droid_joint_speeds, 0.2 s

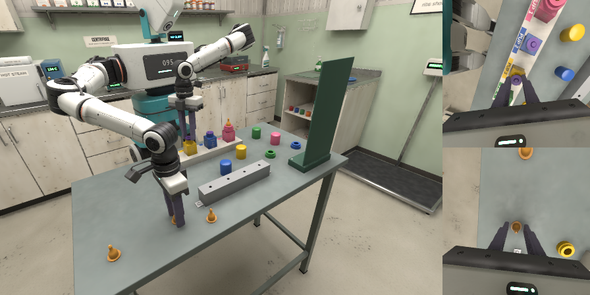R joints 87 33 -103 63 -86 76 -56, 584 -269 18, 0 0 -100, -100 8 0, 42. L joints 109 5 -106 107 -76 70 32, 330 -48 114, 1 -3 -100, 91 42 0, 30. Torso joints 380. Base. Camera 1004 -437 485, -67 56 -49, 65 76 -3

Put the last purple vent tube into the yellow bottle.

[0.00, 0.00, 0.00, 0.00, 0.00, 0.00, 0.00, 0.87, 0.00, 0.00, 0.00, 0.00, 0.00, 0.00, 0.00, 0.61, 0.000, 0.000, 0.000, 0.00]
